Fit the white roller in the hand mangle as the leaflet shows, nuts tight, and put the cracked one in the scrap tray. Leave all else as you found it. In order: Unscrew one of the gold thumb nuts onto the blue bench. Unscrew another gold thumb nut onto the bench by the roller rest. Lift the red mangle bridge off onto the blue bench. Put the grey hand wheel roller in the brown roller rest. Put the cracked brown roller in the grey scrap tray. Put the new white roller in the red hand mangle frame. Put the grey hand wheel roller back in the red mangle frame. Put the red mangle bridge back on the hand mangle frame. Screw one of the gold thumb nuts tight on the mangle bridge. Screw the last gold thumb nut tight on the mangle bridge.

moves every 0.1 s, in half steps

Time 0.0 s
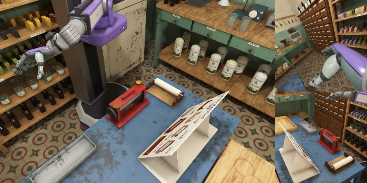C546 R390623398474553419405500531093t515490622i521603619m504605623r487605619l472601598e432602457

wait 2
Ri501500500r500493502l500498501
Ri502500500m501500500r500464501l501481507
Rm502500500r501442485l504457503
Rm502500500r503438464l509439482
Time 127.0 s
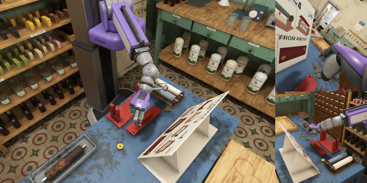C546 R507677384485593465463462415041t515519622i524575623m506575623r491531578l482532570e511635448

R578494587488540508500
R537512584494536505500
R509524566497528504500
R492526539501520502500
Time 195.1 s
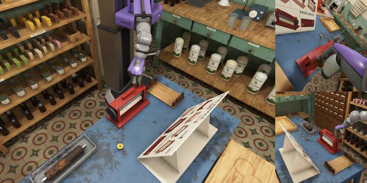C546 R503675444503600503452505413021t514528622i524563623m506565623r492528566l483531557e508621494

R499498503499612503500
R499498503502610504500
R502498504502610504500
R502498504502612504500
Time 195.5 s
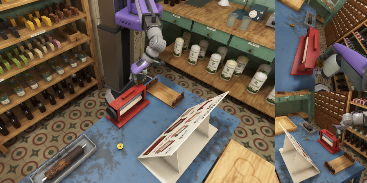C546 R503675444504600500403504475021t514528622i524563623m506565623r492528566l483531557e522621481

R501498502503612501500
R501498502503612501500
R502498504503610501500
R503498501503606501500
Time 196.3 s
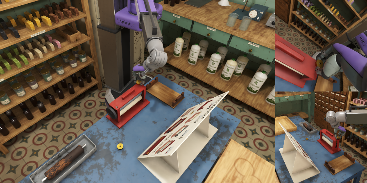C546 R503675444502600497430504571021t514528622i524563623m506565623r492528566l483531557e521622453

R503498501500498500500t505522492i498487497m499489495r500500498
Rt501509498i499495499m500496499r500500499
Rt499500500i500501500m501501500r500500501
Rt499499500
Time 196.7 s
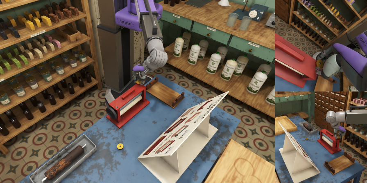C546 R503675444502600497430504571024t514527622i525565623m506566623r492528566l483531557e521622453

R501498502500498500500m500501500
R501498502500492500500t500499500i499500500r500500499
R501498502500484500500t500497500i499502500m500502500
R501498502500448500500t500494499i499507499m500507499r500500503l500500502
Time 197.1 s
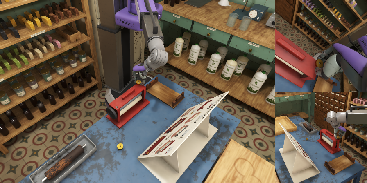C546 R503675444503600497423504564028t514525622i524567623m506568623r492528566l483531557e522622454

R500500500500410500500t500494500i499510499m500508500r499501505l500499505
R501500502500390500500t501497500i500507499m500505500r500501505l499500509
R501498502500386500500t501500500i500502500m500501500r500501504l499500505
R501498502498384501500r500501503l500501504
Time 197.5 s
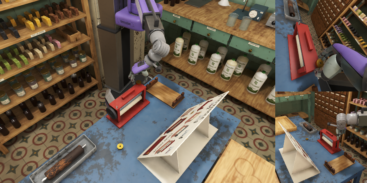C546 R503675444504600501401504489038t515521622i524575623m506574623r492529572l482531564e525621472

R501498502498382501500r500501503l500502505
R501496502498386501500r500501503
R501496502497386499500r500501503
R501498502497388499500r499501503l500501502
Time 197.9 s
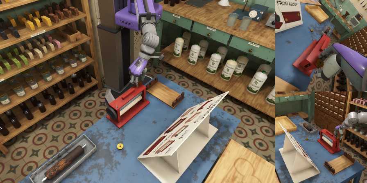C546 R503675444502600505442505419037t515521622i524574623m506574623r492531577l482532568e515621490

R498498501497388499500l500500502
R498498501497392499500
R498498501497394499500
R498498501496394497500l500500501
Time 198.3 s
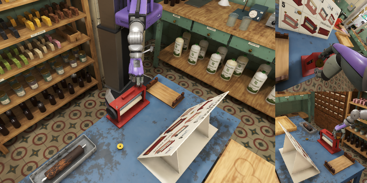C546 R503675444498600504517505402037t515521622i524574623m506574623r491531578l482532570e500621494

R500498500498390496500
R500498500499386498500
R499498498501384497500
R500498500501384497500
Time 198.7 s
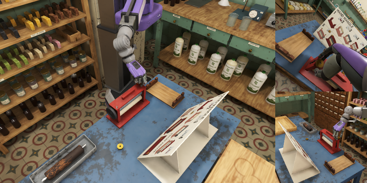C546 R503675444496600502585505447037t515521622i524574623m506574623r491531579l482532570e486621482

R500498500501386497500
R502498499502386499500
R502498499502384499500
R500498500504384498500
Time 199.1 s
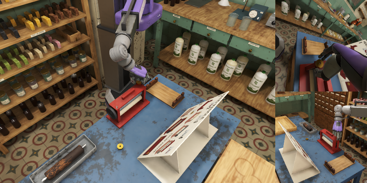C546 R503675444496600497596505527037t515521622i524574623m506574623r491531579l482532570e483621461

R500498500504384500500
R500496500503414501500
R503496501502458499500
R501498502
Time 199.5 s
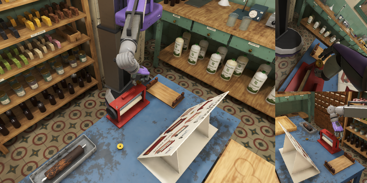C546 R503675444498600497571504570037t515521622i524574623m506574623r491531579l482532570e490621448

hold
Rt500499500
Rt500503500i500496500m500496500
R501500502501502502500t500504500i500495500m500495500
Ri500495500m500495500
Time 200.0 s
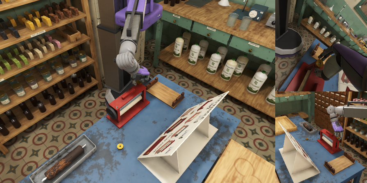C546 R503675444497600497571504570032t515523622i524571623m506571623r491531579l482532570e490622448

Rt500504500i500495500m500495500
Ri500495500m500495500
Rt500503500i500495500m500495500
R500498500500504500500t500499500i500498500m500499500
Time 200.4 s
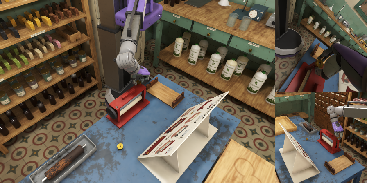C546 R503675444497600497572504570025t515526622i524566623m506566623r491531579l482532570e490622448

R498498501500508500500t501510497i499494499m500495498r500499497l501500499
R498498501500516500500t502520493i498489497m499490495r501499496l502499496
R500500500500528500500t503526490i498485496m499486494
R500500500500554500500t503524491r500499496l502499496
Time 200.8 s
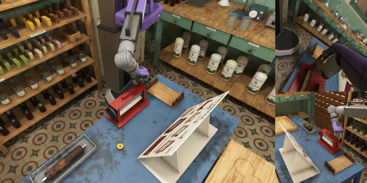C546 R503675444497600498580504560022t515528621i524565623m506566623r492531576l483531567e488622450

R500498500500586500500t503524491i498485496m500486494r500499496l501499496
R500498500498606501500r500499496
R500498500498612501500r500499496l501499496
R500498500497610499500r500499496l501500496
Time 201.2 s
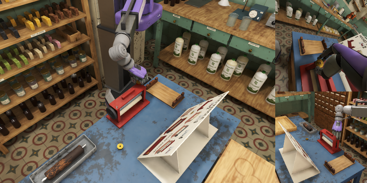C546 R503675444496600501600504494021t515529621i525565623m507565623r492529572l484530562e482622466

R500498500497610499500
R498498501498612501500m499486495r500499496
R498498501496612502500r500499496l500500498
R499498503497612504500
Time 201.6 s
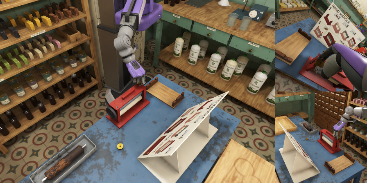C546 R503675444498600504564504423021t515528621i525565623m506565623r492528568l484530559e488621485

R499498503499612503500r500500496l500501499
R499498503498610501500
R499498503497608504500
R501498502499608503500
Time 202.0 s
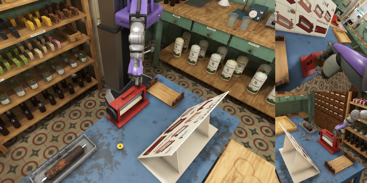C546 R503675444501600505488505401021t515529621i525565623m506565623r492528565l483531557e503621494

R501498502499610503500
R499498503500610504500
R498498501500612504500
R498498501502610504500
